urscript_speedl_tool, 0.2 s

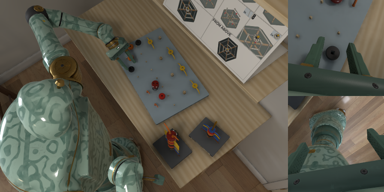R -126 894 71, 0 100 0, 10 0 -99, 110. L -198 1112 646, 52 69 -50, -70 0 -72, 43. Base. Camera 1187, -10 92 39, 99 11 0

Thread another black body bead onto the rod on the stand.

speedl(in_tool([0.000, 0.000, 0.000, 0.00, 0.00, 0.00]), a=5) # right
rq_move(0) # right
speedl(in_tool([-0.028, 0.005, 0.030, 0.02, -0.02, 0.02]), a=5) # left
rq_move(156) # left
set_base([0.000, 0.000, 0.00])
